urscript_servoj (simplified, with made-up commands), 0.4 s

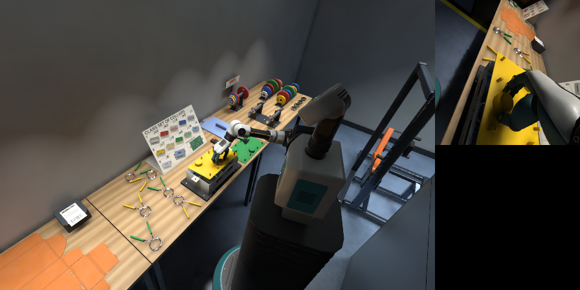R joints -5 51 121 74 -70 -33, 384 -289 156, 3 5 -100, 56 83 5, 36, tips 15 22 124, 24 73 125, 6 71 125, -10 43 56, -22 42 51. Torso joints 430. Base. Camera 155 633 1099, 20 -73 -65, -95 -31 5
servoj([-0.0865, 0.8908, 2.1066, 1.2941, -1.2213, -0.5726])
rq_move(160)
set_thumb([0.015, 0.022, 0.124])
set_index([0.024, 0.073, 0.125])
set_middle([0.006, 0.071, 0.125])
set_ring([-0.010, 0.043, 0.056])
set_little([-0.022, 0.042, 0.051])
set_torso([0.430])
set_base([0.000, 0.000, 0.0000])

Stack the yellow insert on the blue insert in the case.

servoj([-0.0905, 0.8456, 2.0689, 1.2689, -1.2234, -0.6234])
rq_move(200)
set_thumb([0.019, 0.059, 0.110])
set_index([0.021, 0.052, 0.119])
set_middle([0.006, 0.053, 0.117])
set_little([-0.021, 0.041, 0.051])
